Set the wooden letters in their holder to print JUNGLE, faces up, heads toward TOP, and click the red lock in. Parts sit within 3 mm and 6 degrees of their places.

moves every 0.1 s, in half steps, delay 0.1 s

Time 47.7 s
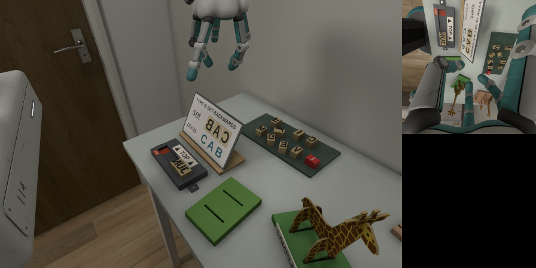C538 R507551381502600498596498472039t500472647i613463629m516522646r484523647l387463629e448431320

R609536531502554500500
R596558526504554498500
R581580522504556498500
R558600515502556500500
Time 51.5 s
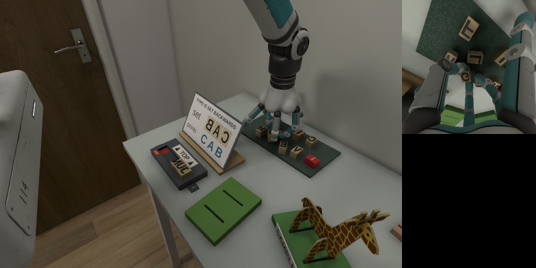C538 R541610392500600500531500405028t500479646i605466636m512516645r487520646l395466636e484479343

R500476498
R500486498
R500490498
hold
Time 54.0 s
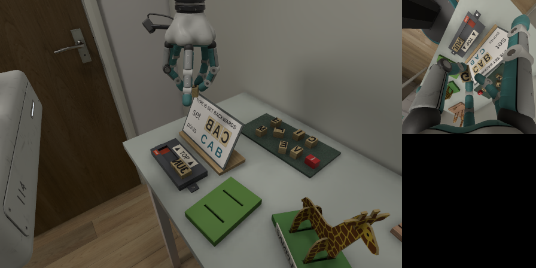C538 R483565379493599490594510533028t500478646i604466637m512516645r487520646l396466637e445432325

R437582484501436512500
R458598489501440512500r501495499
R475606493503448510500
R489602495503464508500
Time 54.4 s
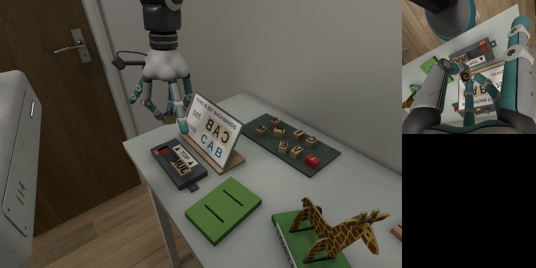C538 R469582376490599486567517573028t500478646i604466637m512516645r487520647l396466637e446437334

R495588495502480504500
R498568496
R498546496
R500524498
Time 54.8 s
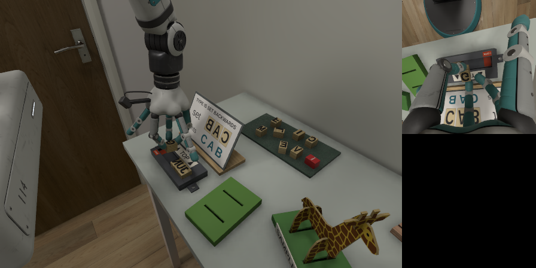C538 R468602376489598485551518584028t500478646i604466637m512516645r486519647l396466637e452449346

R500508498
R500502498500500500500
Rr503495498
hold
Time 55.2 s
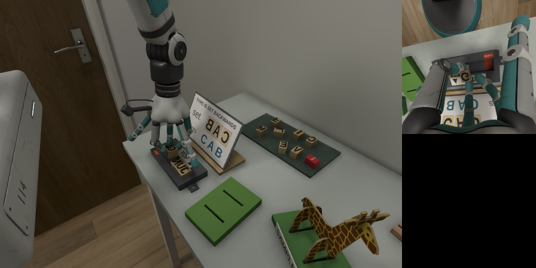C538 R467606376489598485552518584028t500478646i604466637m512516645r486519647l396466637e453452348

hold
R500508496504498498500
R498518496505496495500
R498518496
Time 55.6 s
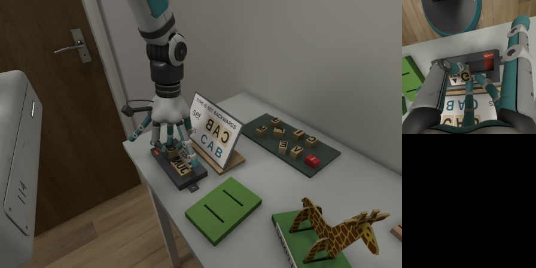C538 R468608376490599487551517584028t500478646i604466637m512516645r487519647l396466637e453453349

R500512498
R502506498
R504502500504500498500
R500504496508500487500
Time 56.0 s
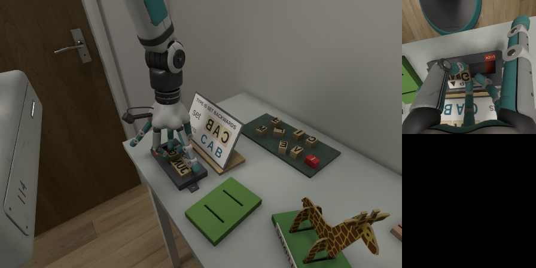C538 R468610376491599487550516585028t500478646i604466637m512516645r487519647l396466637e454454350

R495506491513500478500
R495506491514500480500
R499504488510500487500t500503499r501496498
hold
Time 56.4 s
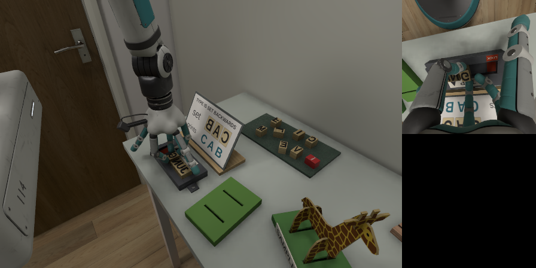C538 R468612375503600495552503586028t500478647i604466637m512516645r487519647l396466637e451452350

hold
Rr501495498
hold
Rr501496498
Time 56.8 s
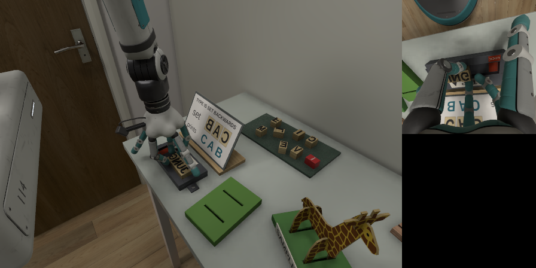C538 R468612374506600497552500586028t500478647i604466637m512516645r486519647l396466637e451452350

Rt500501500i501500500r501499500l499500500
Rt500499500r500501500
Rm501501500
Rt500499500i500500501r499501500l500500501
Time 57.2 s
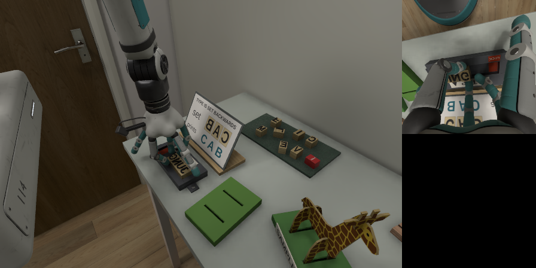C538 R468612374506600497551500586029t500477647i604466637m512517645r486520647l396466637e451452350

Rt500499500m501502500
Rt500497500m502503500r498502500
Rt500496500i499500500m502503500r498503500l501500500
Ri505498496m503503501l495498496
Ri508497493m502503501r499501500l492497493
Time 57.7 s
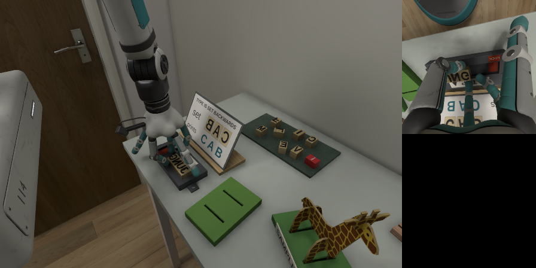C538 R468612374506600497551500586036t500473647i602467639m514520645r484522647l398467639e451452350

Ri508497493l492497493
R498488498i507498494l493498494
R500472498i507498494m501501500r500500499l494498494
R504450498
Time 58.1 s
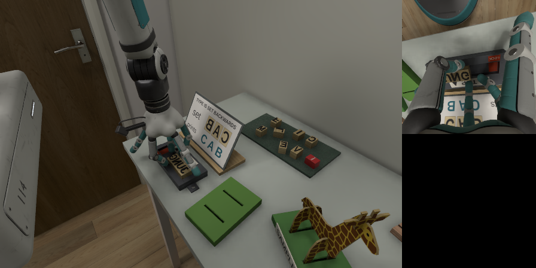C538 R468611374506600497551500586039t500472647i607465634m516522646r484523647l393465634e450451349

R510430499500494500500i503499497
R529414504498476502500l496499496
R548408510498456502500l496499496
R565416516498440502500i502499498
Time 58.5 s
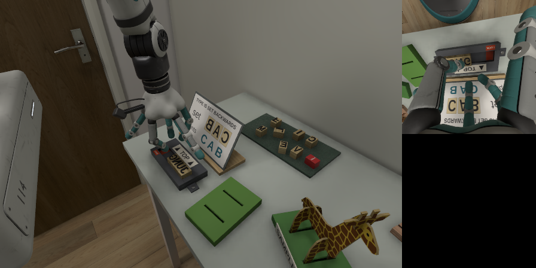C538 R471597375505600497544500590039t500472647i611464631m516522646r484523646l391465633e447442340

R575432519496432502500
R583448520496428502500
R590460523496426502500i501500499
R594472523498426502500
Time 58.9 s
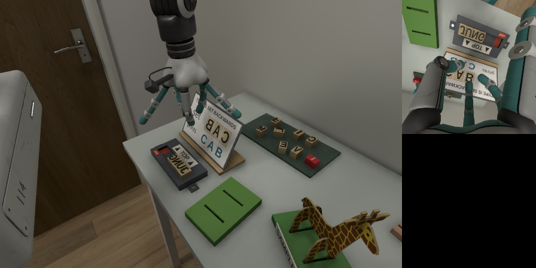C538 R487582379504600498497502600040t500472647i613463629m516522646r484523646l391465632e449437331

R596482522498426502500
R598490524498426502500
R598500524498426502500i502499498
R596510522500426500500
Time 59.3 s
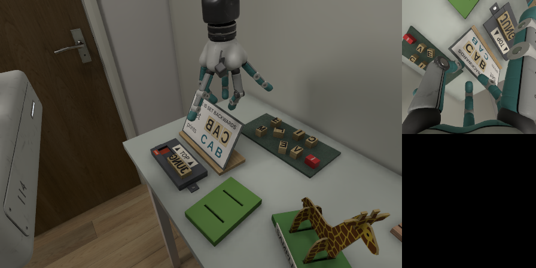C538 R508578385502600498444503583040t500472647i611464631m516522646r484523646l391465632e459443333

R594520523502426500500
R590532523500426502500i501500499
R585542522500426502500
R579556518502428500500
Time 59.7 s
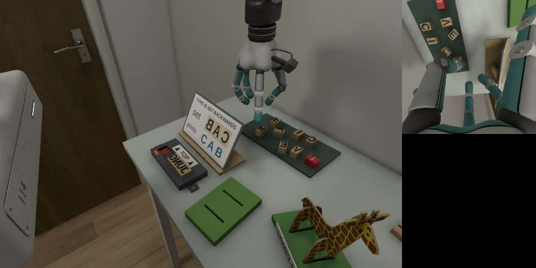C538 R529582391501600499408501540040t500472647i613463629m516522646r484523646l391465632e471455337

R568568516502434500500
R552576510502452500500
R533576508502470498500
R517562504502486498500
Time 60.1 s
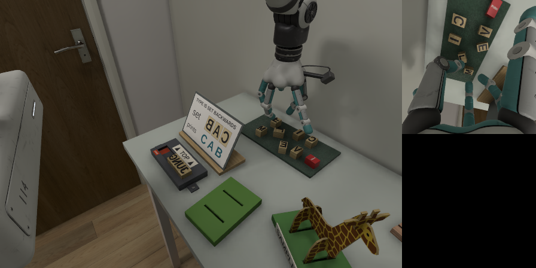C538 R544597395499600500400499494040t500472647i611464631m516522646r484523646l391465632e482474342

R506544499
R502524498
R500510498
hold
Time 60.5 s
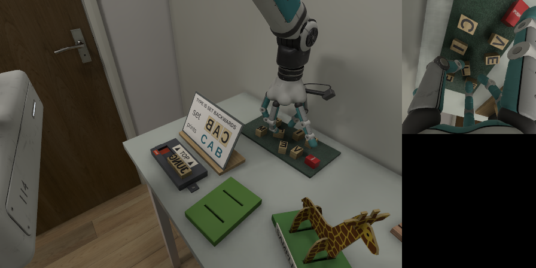C538 R547608396500600500401500488040t500472647i611464631m516522646r484523646l391465632e485483344

hold
hold
R500506496
R500514496
R500520496
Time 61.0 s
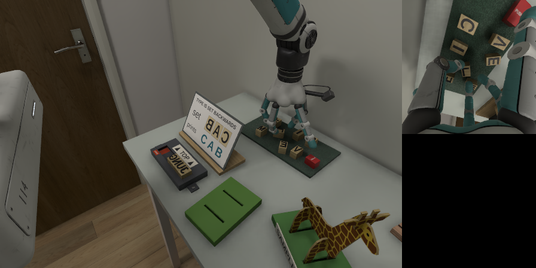C538 R547609396500600500401500488040t500472647i611464631m516522646r484523646l391465632e485483344

R500520498
R498514498
R500506498
hold
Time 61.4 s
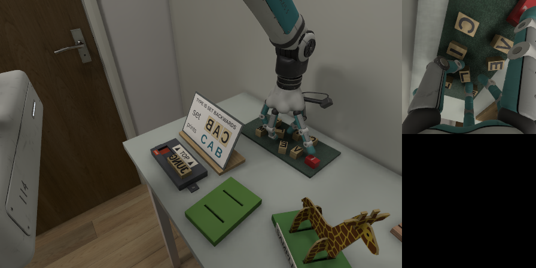C538 R547614396500600500401500488040t500472647i611464631m516522646r484523646l391465632e486487344

hold
Rt500503499m499499500r500499500
R498498498t500506499m498497500r502497500
Rt500506500
